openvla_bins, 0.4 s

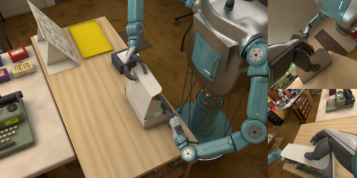R 25 -68 1251, 55 84 -3, -84 55 3, 44, tips 16 18 124, 21 77 126, 4 76 125. L 167 144 1300, -35 -22 91, 23 92 31, 47, tips 15 -16 124, 21 -77 125, 4 -78 126. Base. Camera 1899, -1 -65 -76

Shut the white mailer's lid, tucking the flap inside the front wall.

139 131 131 119 111 143 118 128 128 128 128 128 128 128 128 128 128 128 128 128 128 128 84 128 128 128 128 128 128 128 128 128 128 128 128
